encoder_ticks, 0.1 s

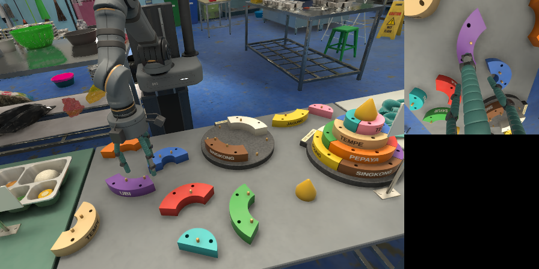R joints -2 18 36 111 -9 40 28, 556 -89 97, -1 1 -100, -82 -57 0, 90. Torso joints 776. Base. Camera 1134 49 582, -81 9 -57, 18 98 -10
2027,2250,2453,3306,1941,2503,2367,90,776,0,0,2048

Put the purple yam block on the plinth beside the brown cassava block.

2084,2244,2493,3245,1932,2528,2281,90,776,0,0,2048
